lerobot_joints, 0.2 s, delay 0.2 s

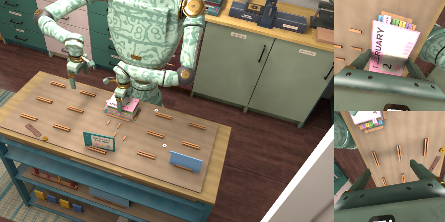R joints 58 46 -68 118 107 -119 16, 379 -198 188, 0 0 -100, 100 0 0, 110. L joints 49 14 -82 98 85 -113 27, 334 12 70, -1 1 -100, -100 0 1, 94. Torso joints 455. Base. Camera 1346 463 1166, -68 -15 -72, -31 95 10
{"right_j1.pos": 58.0, "right_j2.pos": 46.3, "right_j3.pos": -68.4, "right_j4.pos": 118.1, "right_j5.pos": 107.4, "right_j6.pos": -119.2, "right_j7.pos": 16.2, "right_grip.pos": 100, "left_j1.pos": 49.4, "left_j2.pos": 14.3, "left_j3.pos": -82.0, "left_j4.pos": 98.0, "left_j5.pos": 85.3, "left_j6.pos": -112.5, "left_j7.pos": 27.0, "left_grip.pos": 86, "t1.pos": 454.8, "forward.pos": 0.0, "left.pos": 0.0, "turn_left.pos": 0.0}

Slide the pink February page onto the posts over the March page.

{"right_j1.pos": 58.0, "right_j2.pos": 46.3, "right_j3.pos": -68.4, "right_j4.pos": 118.1, "right_j5.pos": 107.5, "right_j6.pos": -119.2, "right_j7.pos": 16.2, "right_grip.pos": 100, "left_j1.pos": 49.0, "left_j2.pos": 14.2, "left_j3.pos": -82.0, "left_j4.pos": 97.5, "left_j5.pos": 84.6, "left_j6.pos": -111.9, "left_j7.pos": 26.3, "left_grip.pos": 85, "t1.pos": 454.8, "forward.pos": 0.1, "left.pos": 0.2, "turn_left.pos": 0.0}
